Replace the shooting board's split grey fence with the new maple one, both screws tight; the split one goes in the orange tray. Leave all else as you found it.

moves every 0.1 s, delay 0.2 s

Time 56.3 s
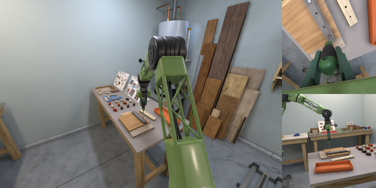C523 R506623467500600499592500539033e524509365

R500501500500461500500
R500501501500461500500
R500501500500461500500
R500501500500461500500
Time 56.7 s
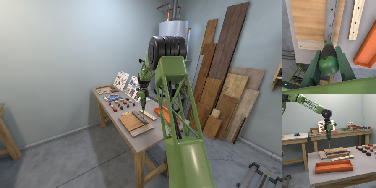C523 R506623467500600500553500585033e524509365

R499501500500462500500
R500501500500462500500
R500501500500461500500
R500501500500461500500
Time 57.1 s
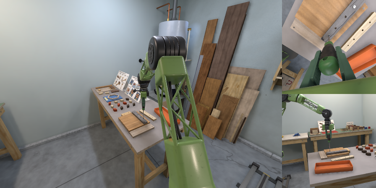C523 R506623467500600500496500600033e524509365

R500501500500461500500
R500501500500461500500
R500501500500461500500
R500501500500462500500
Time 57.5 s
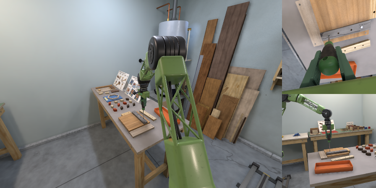C523 R506623467500600500440500580033e524509365

R500501501500462500500
R500501501500462500500
R500501500500473500500
R500501500500489500500
